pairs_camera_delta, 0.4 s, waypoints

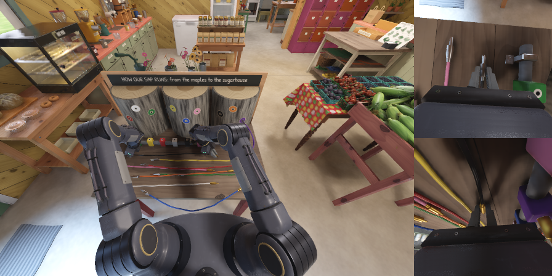R 51 109 896, 49 65 59, 23 -75 63, 12. L -499 106 898, -50 55 67, 2 -77 64, 14. Base. Head 0 50. Camera 773, 0 -64 -77

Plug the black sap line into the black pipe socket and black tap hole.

R: position x=-1 y=-11 z=-21 rotation rx=+0.0 ry=-0.4 rz=-0.2 grip=-12 | L: position x=+0 y=-11 z=-20 rotation rx=+0.1 ry=-0.6 rz=-0.6 grip=-14 | base forward=+0 left=+0 turn_left=+0.0
